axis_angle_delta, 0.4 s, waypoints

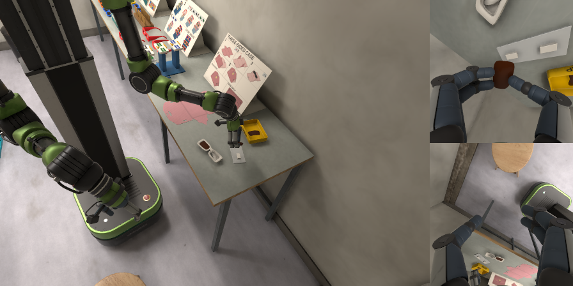R 574 -47 219, 6 9 -99, -82 -56 -10, 67, tips 0 -43 145, 12 42 146, -12 41 146. L 484 501 99, 42 2 -91, -53 82 -23, 21, tips 0 19 129, 12 -19 130, -12 -18 130. Base. Camera 961 -67 949, -48 44 -76, 59 80 8

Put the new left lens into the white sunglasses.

right position: 0.0 0.0 0.0; gripper: 6.8; thumb: 0.0 -0.1 0.0; index: 0.0 0.0 0.0; middle: 0.0 0.1 0.0
left position: -1.1 -1.8 2.2; rotation: -0.31 -0.49 0.81 36.4; gripper: 0.6; thumb: 0.0 -0.6 -0.3; index: 0.0 0.4 -0.2; middle: 0.0 0.3 -0.2
base: 0.0 0.0 0.0
